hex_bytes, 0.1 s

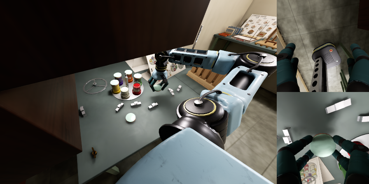R 122 421 448, 1 100 0, -98 1 -17, 40, tips 19 -28 130, 19 28 131, -19 28 131, -19 -28 131. L -450 383 -341, 0 100 0, -30 0 96, 112, tips 19 66 131, 19 -66 131, -19 -66 131, -19 66 131. Base. Head -47 46. Camera 515, 0 72 69, 100 0 0

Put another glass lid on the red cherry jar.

75F9177B97FA8057AAC52800800800800800800800800800800800800800800800800800800000800800800800800800800800800800800800800800800800800
